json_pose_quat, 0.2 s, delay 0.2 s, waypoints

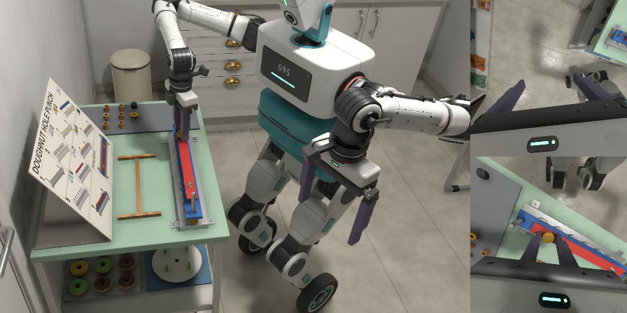R 379 -186 91, 0 0 -100, 10 99 0, 38. L 430 449 300, 0 0 -100, 0 -100 0, 128. Base. Camera 998 816 972, -50 -59 -64, -79 61 6
{"right": {"position": [0.379, -0.186, 0.091], "rotation": [0.002, 0.052, 0.999, 0.001], "gripper": 0.038}, "left": {"position": [0.430, 0.449, 0.300], "rotation": [0.001, 1.000, 0.000, 0.000], "gripper": 0.128}, "base": [0.000, 0.000, 0.000]}

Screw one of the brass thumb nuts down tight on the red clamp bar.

{"right": {"position": [0.379, -0.186, 0.092], "rotation": [0.002, -0.183, 0.983, 0.002]}}
